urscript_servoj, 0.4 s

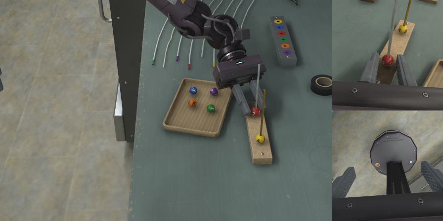R joints 148 10 -100 114 -63 52 -159, 305 42 310, 0 0 -100, 0 -100 0, 110. L joints 47 86 -97 62 28 48 -92, 487 596 35, 77 -44 -46, -50 -87 0, 29. Torso joints 680. Camera 994 -236 817, -53 57 -63, 75 66 -4
servoj([2.5817, 0.1819, -1.7495, 1.9879, -1.0917, 0.9013, -2.7678]) # right
rq_move(0) # right
servoj([0.8154, 1.5067, -1.6957, 1.0848, 0.4807, 0.8403, -1.6082]) # left
rq_move(189) # left
set_torso([0.680])

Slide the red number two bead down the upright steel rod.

servoj([2.5819, 0.1831, -1.7484, 1.9898, -1.0917, 0.9009, -2.7665]) # right
servoj([0.8020, 1.5534, -1.6927, 1.1077, 0.5056, 0.8614, -1.5922]) # left
